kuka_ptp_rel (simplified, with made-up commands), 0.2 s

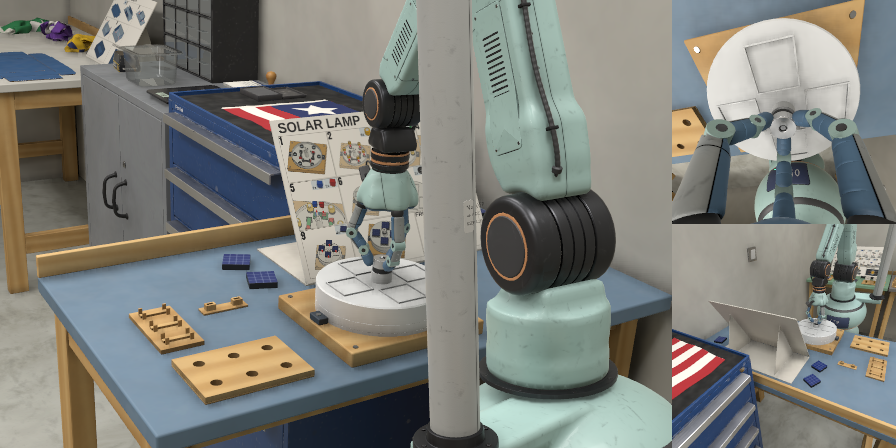R joints 13 9 128 3 35 122, 336 -78 112, -1 0 -100, -73 -68 0, 24, tips 0 -22 146, 20 8 146, -15 8 146. Torso joints 256. Base. Camera -664 842 655, 73 -60 -34, -62 -78 4

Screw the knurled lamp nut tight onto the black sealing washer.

PTP_REL {A1 -0.12, A2 -0.07, A3 -0.19, A4 -0.30, A5 0.67, A6 0.24}
GRIP(27.5)
SET_thumb({thumb_x 0.0, thumb_y -9.6, thumb_z 2.3})
SET_index({index_x 8.0, index_y 5.0, index_z 2.2})
SET_middle({middle_x -7.1, middle_y 6.6, middle_z 2.0})
